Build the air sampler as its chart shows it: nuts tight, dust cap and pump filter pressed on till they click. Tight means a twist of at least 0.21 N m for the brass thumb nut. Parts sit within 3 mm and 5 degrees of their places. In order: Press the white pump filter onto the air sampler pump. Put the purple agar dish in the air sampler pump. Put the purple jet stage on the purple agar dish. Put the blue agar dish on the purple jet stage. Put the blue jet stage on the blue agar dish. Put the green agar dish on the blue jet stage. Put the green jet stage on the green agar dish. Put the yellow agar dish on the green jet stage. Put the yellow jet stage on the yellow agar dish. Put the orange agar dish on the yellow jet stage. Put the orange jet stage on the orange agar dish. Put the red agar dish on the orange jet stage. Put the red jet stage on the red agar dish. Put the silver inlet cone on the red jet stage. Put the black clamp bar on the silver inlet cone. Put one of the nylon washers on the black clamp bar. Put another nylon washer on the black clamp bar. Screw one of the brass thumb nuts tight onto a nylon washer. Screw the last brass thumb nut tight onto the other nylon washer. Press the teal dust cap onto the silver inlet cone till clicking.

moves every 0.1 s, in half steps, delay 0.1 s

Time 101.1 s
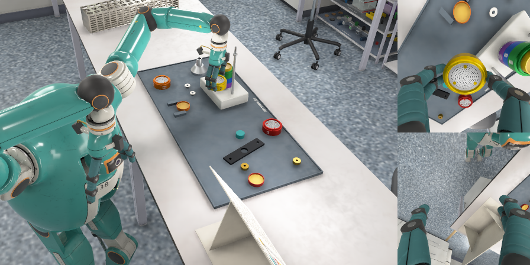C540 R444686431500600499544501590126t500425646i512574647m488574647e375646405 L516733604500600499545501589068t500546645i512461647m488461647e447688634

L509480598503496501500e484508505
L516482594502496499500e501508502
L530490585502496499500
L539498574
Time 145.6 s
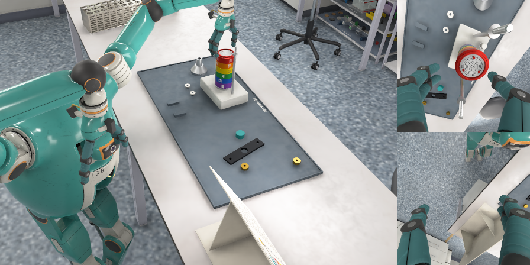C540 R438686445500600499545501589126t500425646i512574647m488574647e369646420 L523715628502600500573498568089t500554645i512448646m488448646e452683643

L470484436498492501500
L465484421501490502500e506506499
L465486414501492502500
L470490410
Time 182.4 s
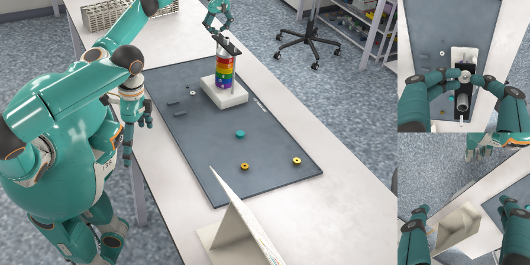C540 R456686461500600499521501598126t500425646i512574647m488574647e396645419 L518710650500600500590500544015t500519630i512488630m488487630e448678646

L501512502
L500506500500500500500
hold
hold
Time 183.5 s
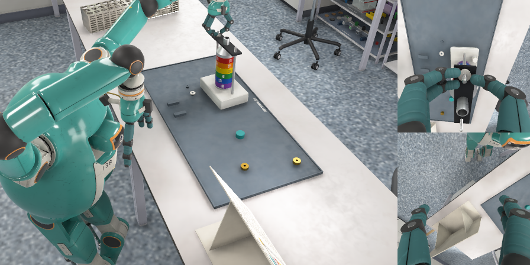C540 R456686461500600499521501598126t500425646i512574647m488574647e396645419 L518711650500600500590500543018t500521630i512486630m488485630e447679646

L500470500i500489500m500490500
L502460499t500504499m500492500
L499456498500498500500t500501500
L490462487500488500500e502482492
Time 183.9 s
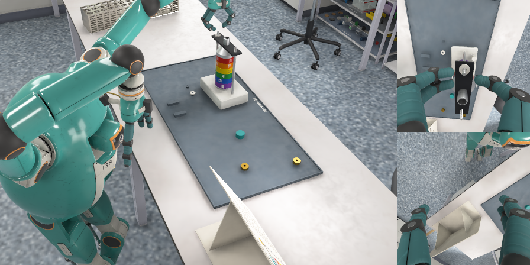C540 R456686461500600499521501598126t500425646i512574647m488574647e396645419 L518703650500600499590500544034t500527629i512476630m488476630e450677644

L481472477500478500500e482480502
L469480465500472500500e469484510
L461486456501466502500e462488514
L457500454501464502500e465502520
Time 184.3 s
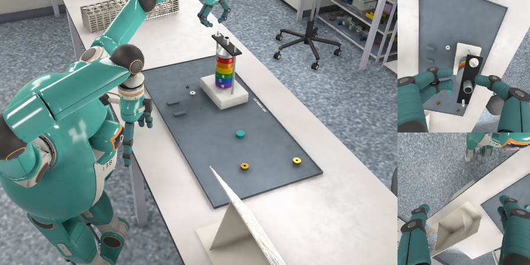C540 R456687461500600499521501598126t500425646i512574647m488574647e396646419 L512698643500600500579500561035t500527630i512475630m488475630e444673645

L458510456500466500500e464510522
L454540460500468500500
L448564462498468501500
L441576466498470501500
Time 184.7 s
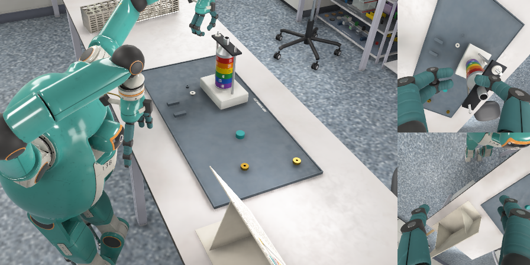C540 R456687461500600499521501598126t500425646i512574647m488574647e396646419 L501706634500600501561499579035t500527630i512475630m488475630e435678652

L440582472498470501500
L439586474498470501500
L443588477500472500500e446540520
L454594484500472500500e451538516
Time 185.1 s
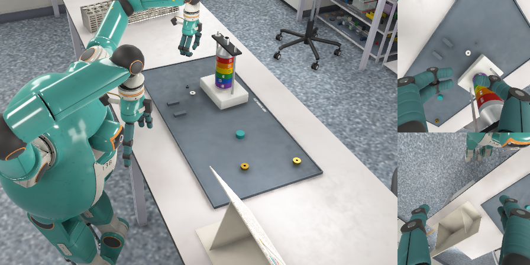C540 R456686461500600499521501598126t500425646i512574647m488574647e396646419 L488725628500600501542499591035t500527630i512475630m488475630e422686657

L467598492498472501500
L487598506498474501500
L508600516498478501500
L528592525500482500500
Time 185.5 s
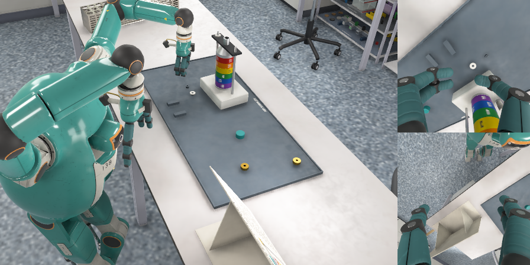C540 R456686461500600499521501598126t500425646i512574647m488574647e396646419 L485747628500600500524500597035t500527630i512475630m488475630e416689658

L539580532500486500500
L537560529499490498500
L526540519
L514518510502498499500
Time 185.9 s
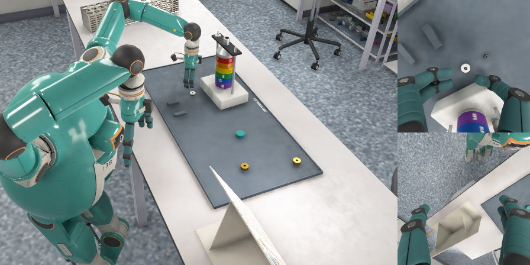C540 R456686461500600499521501598126t500425646i512574647m488574647e396646419 L492761634499600500516500599035t500527630i512475630m488475630e422687657

hold
hold
hold
hold
L500510500497500499500
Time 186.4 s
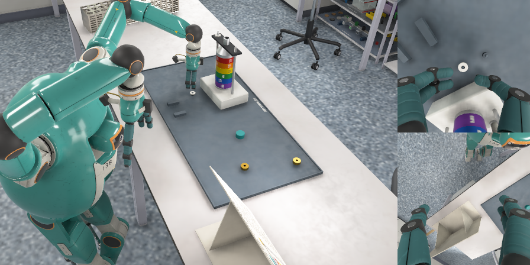C540 R456686461500600499521501598126t500425646i512574647m488574647e396646419 L493761635500600501516500599035t500527630i512475630m488475630e423687657

L500520500496500498500e498508501
L502532499496500498500
L502538499
L500536500
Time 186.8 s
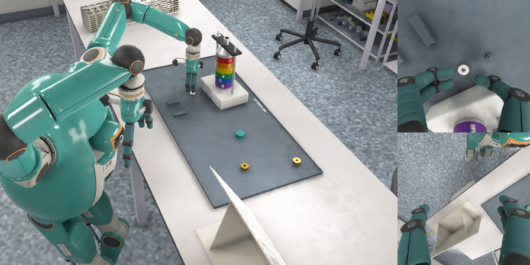C540 R456686461500600499521501598126t500425646i512574647m488574647e396646418 L493768634501600498516502599035t500527630i512475630m488475630e424687657

L498534501
L500524500
L500514500
hold
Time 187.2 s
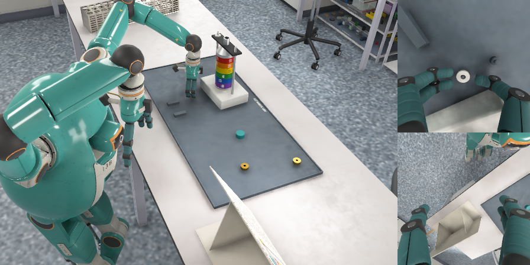C540 R456686461500600499521501598126t500425646i512574647m488574647e396646419 L493773634501600498516502599035t500527630i512475630m488475630e426687656

hold
L500500500
hold
Lt500493499i500504500m500504500
L500500500500502500500m500505500
Lt500494500i500504500
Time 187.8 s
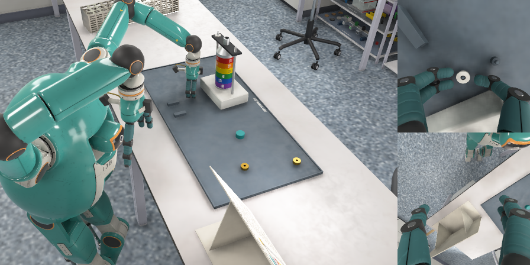C540 R456686461500600499521501598126t500425646i512574647m488574647e396646419 L493773635501600498516502599028t500522629i512477630m488477630e426687656

Li500504500m500505500
Li500504500m500505500
Lt500499500i500504500m500505500
Lt500497500i500504501m500505501
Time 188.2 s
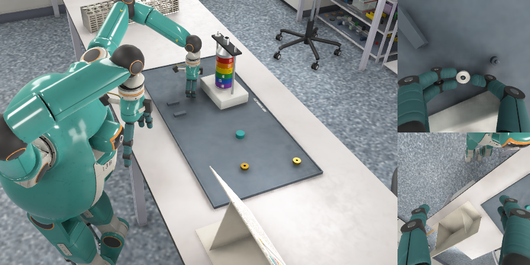C540 R456686461500600499521501598126t500425646i512574647m488574647e396646419 L493773635501600498517502599020t500520630i512482630m488483630e426687656

Lt500497500i500504501m500505501
Lt500496500i500505500m500505500
Lt500496500i500505500m500506500
Lt500500499i500501499m500501499
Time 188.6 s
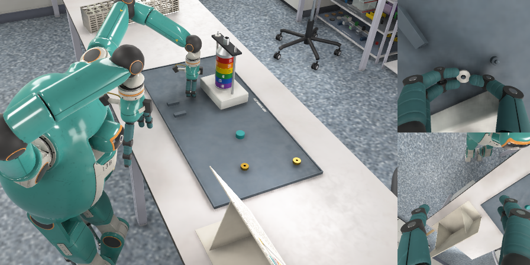C540 R456686461500600499521501598126t500425646i512574647m488574647e396646419 L493773634501600498517502599014t500517630i512485631m488487632e426687656

Lt500498498i500502498m500503498
L501502502i500503497
Lt500496498i500504498m500504498
hold
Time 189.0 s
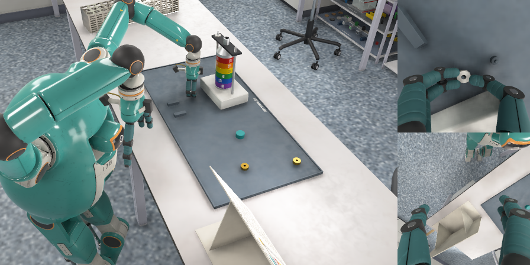C540 R456686461500600499521501598126t500425646i512574647m488574647e396646419 L493773635501600498517502599014t500517629i512485631m488487631e426687656

hold
L500498500
L501486494
L506468487500498500500
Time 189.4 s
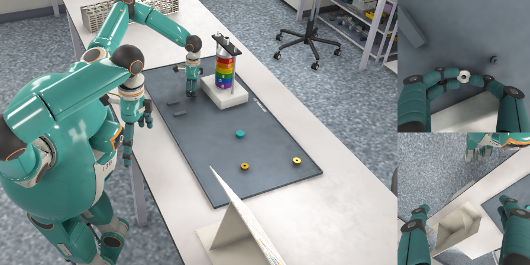C540 R456686461500600499521501598126t500425646i512574647m488574647e396646419 L493772634501600498517502599014t500517629i512485631m488487631e426687656

L512448474
L514430463
L518422453
L522420448501498502500
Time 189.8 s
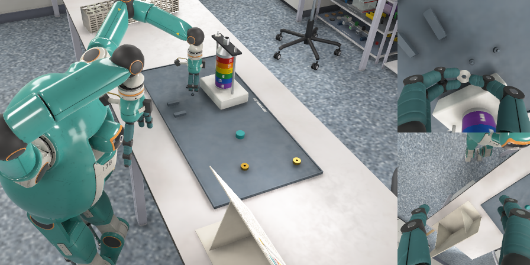C540 R456686461500600499521501598126t500425646i512574647m488574647e396646419 L496758627501600498516502599014t500517629i512485631m488487631e427685656

L525420446
L530420446
L533422447500498500500
L535422450
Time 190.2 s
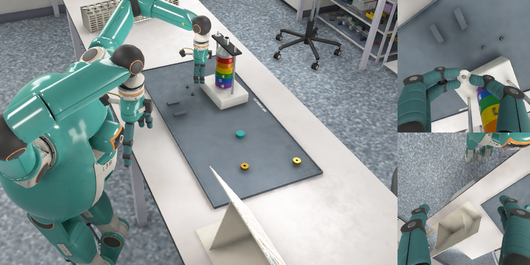C540 R456686461500600499521501598126t500425646i512574647m488574647e396646419 L503740615501600499514501599014t500517629i512485631m488487631e436681652

L540422454501498502500
L544422458e553462460
L551424465500498500500e551460457
L557424474500498500500e550462452
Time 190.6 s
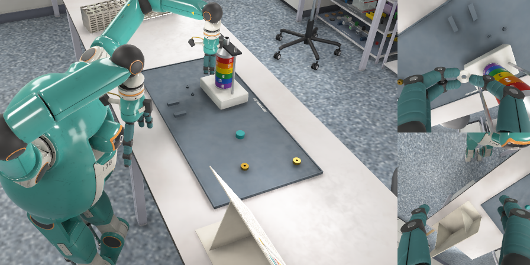C540 R456686461500600499521501598126t500425646i512574647m488574647e396646419 L512723605500600499513501599014t500517629i512485631m488487631e447673644

L563426487500498500500
L567430501500496500500
L566436518
L562446532502498499500
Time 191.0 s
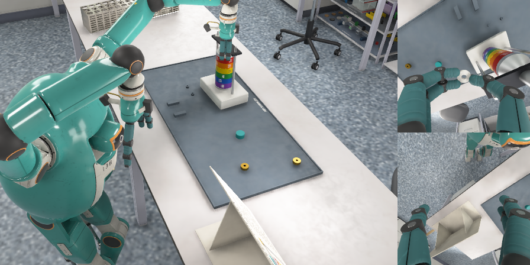C540 R456686461500600499521501598126t500425646i512574647m488574647e396646419 L526707605500600499510501599014t500517630i512486631m488487631e458667632

L556462548502496499500
L548480557
L533498553502496499500
L519506538
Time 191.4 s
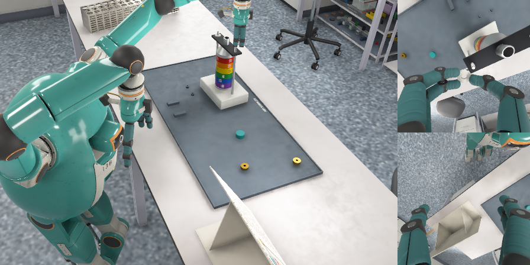C540 R456686461500600499521501598126t500425646i512574647m488574647e396646419 L536702616500600499508501600014t500518630i512486631m488487631e465667624

L508506521
hold
hold
hold
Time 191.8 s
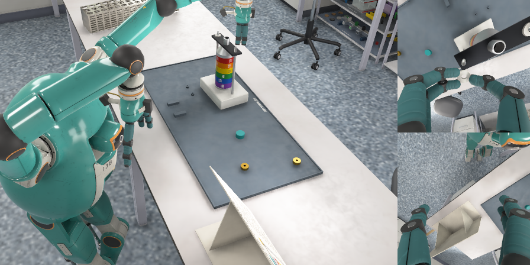C540 R456686461500600499521501598126t500425646i512574647m488574647e396646419 L537702619500600500508500600014t500518630i512486631m488487631e466667624

L486512500503500501500
L474522500
L479520501
L493514500
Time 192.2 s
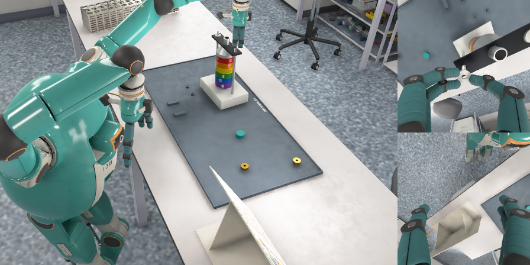C540 R456686461500600499521501598126t500425646i512574647m488574647e396646419 L534706619500600501508499600014t500518630i512486631m488487631e462668629

L499510498
L502508499
L500510500
L498512501
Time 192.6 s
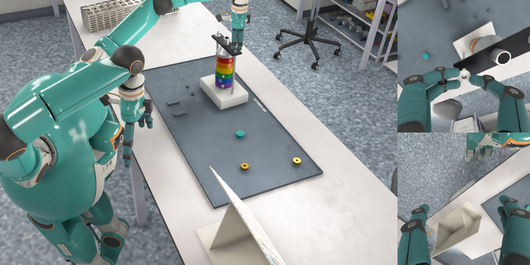C540 R456686461500600499521501598126t500425646i512574647m488574647e396646418 L534708618500600501508499600014t500518630i512486631m488487631e462669630

L500514500i500503499
L500516500
L500514500
L500510500
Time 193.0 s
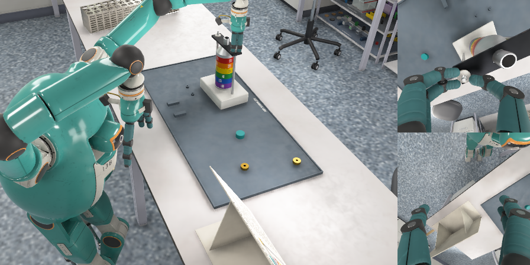C540 R456686461500600499521501598126t500425646i512574647m488574647e396646419 L534711619500600501508499600014t500517630i512486631m488487631e462670631

L500506500
hold
hold
Lt500497499i500502499m500503498
Lt500499500i500501500m500501500
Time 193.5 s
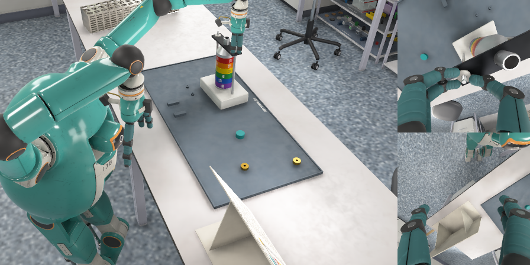C540 R456686461500600499521501598126t500425646i512574647m488574647e396646419 L534712618500600501508499600014t500518630i512486631m488487631e462670631

L500498500t500501500i500499500m500499500
L500494500t500502500i500497500m500497500
L500482500t500504500i500496500m500496500
L500470500t500509500i500491500m500489500
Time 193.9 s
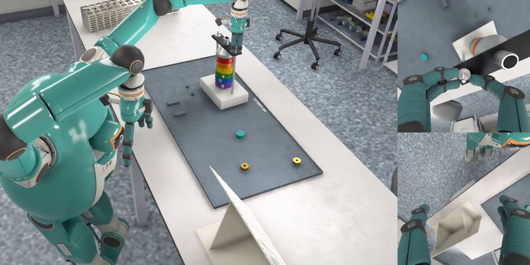C540 R456686461500600499521501598126t500425646i512574647m488574647e396646419 L534710619500600501508499600018t500519630i512484631m488485631e462670631

L500460500i500491500m500489500
L499456498
L493456488t500502500
L485460479
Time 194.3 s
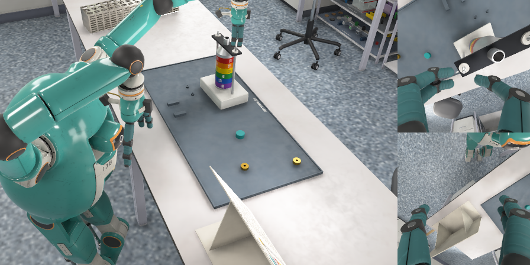C540 R456686461500600499521501598126t500425646i512574647m488574647e396646419 L533701618500600501508499600035t500527630i512475631m488475631e463667628

L479468473
L479480473e487484501
L488492484498500501500
hold
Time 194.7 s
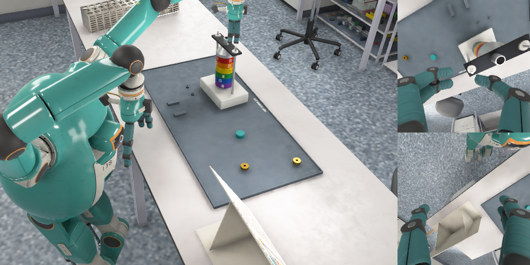C540 R456686461500600499521501598126t500425646i512574647m488574647e396645419 L529696613500600500508500600035t500527630i512475631m488474631e460664628

L501502502
hold
hold
hold
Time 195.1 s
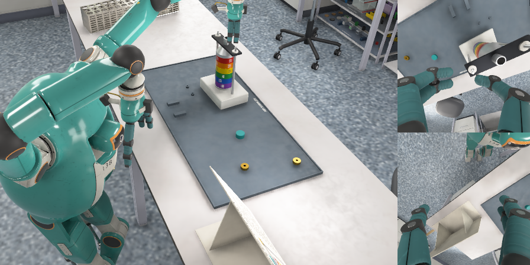C540 R456686461500600499521501598126t500425646i512574647m488574647e396646419 L529696613500600500508500600035t500527630i512475631m488474631e460664628

L497500499
hold
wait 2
Lt500501502i500498502m500498502
Lt500511510i500488510m500488510
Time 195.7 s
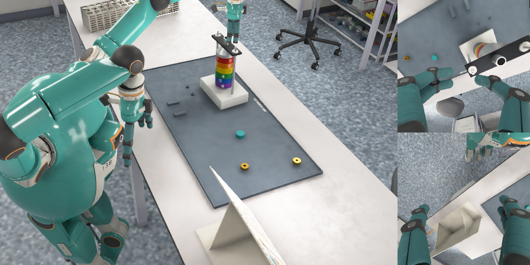C540 R456686461500600499521501598126t500425646i512574647m488574647e396646419 L529696613500600500508500600036t500527630i512474631m488474632e460664628

Lt500527516i500470516m500470516
Lt500539514i500463514m500463514
Lt500536507i500468507m500468507
Li500482501m500482501
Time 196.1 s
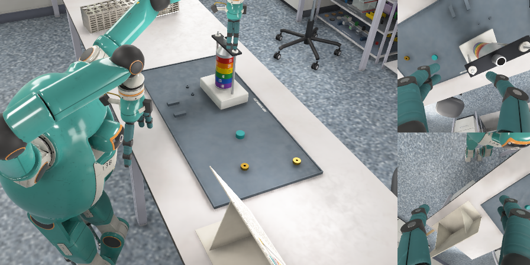C540 R456686461500600499521501598126t500425646i512574647m488574647e396646419 L529696613500600500508500600110t500564647i512438648m488437648e460664628

Lt500511498i500488498m500489498
Li500494499
Lm500496499
L499504491500498500500t500492500i500509500m500508500
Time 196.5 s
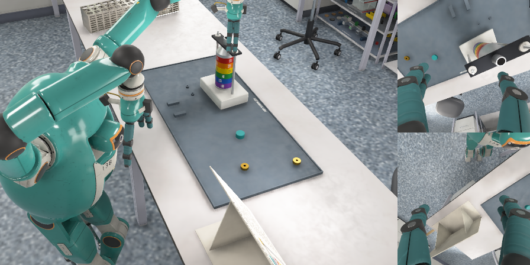C540 R456686461500600499521501598126t500425646i512574647m488574647e396646419 L529696613500600500508500600126t500575646i512426647m488427647e460664628

L496508474500494500500t500488500i500512500m500512500
L494514452500490500500t500488500i500511500
L491520430500486500500t500491499i500510499m500510499
L495532416500488500500t500493500i500511500m500511500
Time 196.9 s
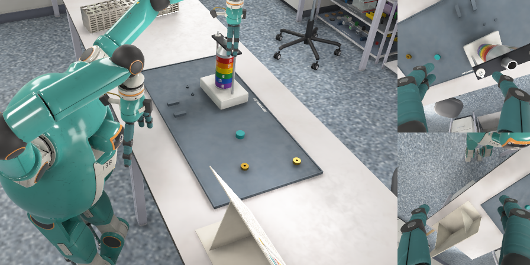C540 R456686461500600499521501598126t500425646i512574647m488574647e396646419 L527699603500600500500500600105t500561646i512440647m488440647e461664628

L499542411500492500500t500494500i500511500m500511500
L506548411t500494500i500512500m500512500
L511554413500502500500t500494500i500511500m500512500
L514560413500504500500t500493500i500511500m500512500
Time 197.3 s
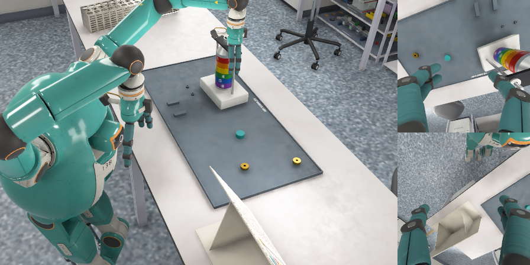C540 R456686461500600499521501598126t500425646i512574647m488574647e396646419 L528710583500600501497499600083t500554646i512454647m488454647e466665622

L514564416498506501500t500492500i500512500m500512500e529504460
L514564416497506499500t500491500i500512500m500512500e532506457
L513564419499504498500t500491500i500511500m500506500
L513564419499504498500t500491500i500505500m500505500
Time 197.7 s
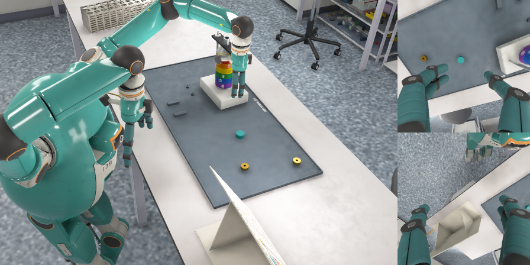C540 R456686461500600499521501598126t500425646i512574647m488574647e396646419 L531724565500600501501499600061t500544646i512467647m488467647e474667612

L513566419500504500500t500491500i500504500m500504500
L513568419500504500500t500492500i500501500m500501500
L513568419t500497499i500504499m500504499
L513568419499502498500t500497500i500501500m500501500
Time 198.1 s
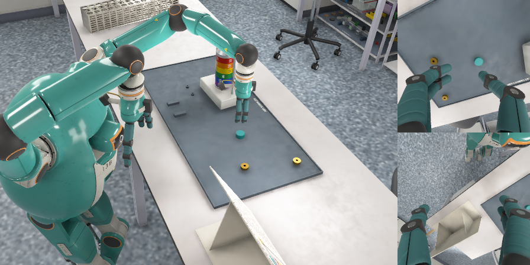C540 R456686461500600499521501598126t500425646i512574647m488574647e396646419 L534739547499600501504499600049t500535646i512470647m488469647e482673599

L511568420499504498500t500498500i500502500m500502500
L510568421t500495499i500503499m500503499
L511564423498504501500t500499500i500499500m500501500
L511554434t500496499i500502499m500502499
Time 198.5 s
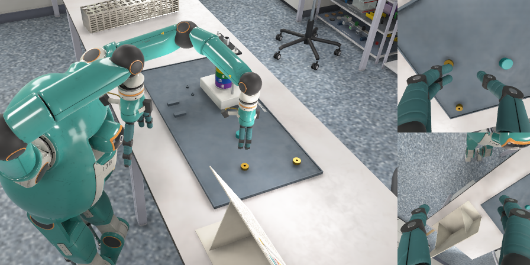C540 R456686461500600499521501598126t500425646i512574647m488574647e396646419 L537754529499600500506500600043t500532645i512473646m488472646e488682584

L506540454499502498500t500499501i500498501m500498501
L505524473t500499500
hold
Li500499500
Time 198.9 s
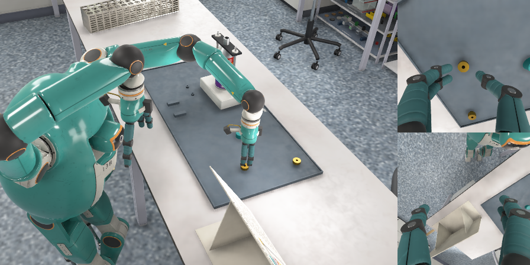C540 R456686461500600499521501598126t500425646i512574647m488574647e396646419 L538760522500600500507500600044t500531645i512471647m488470647e489686577

hold
hold
L500516500
L500534500
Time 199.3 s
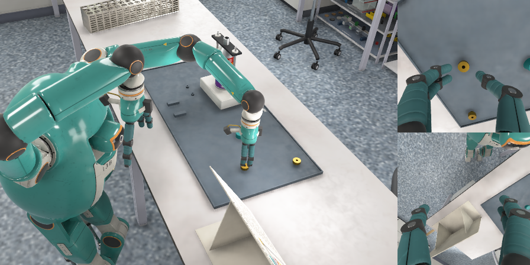C540 R456686461500600499521501598126t500425646i512574647m488574647e396646419 L538761522500600500507500600044t500531645i512470647m488470647e489687577

L501544502501500497500
L501540502
L498532501
L500522500
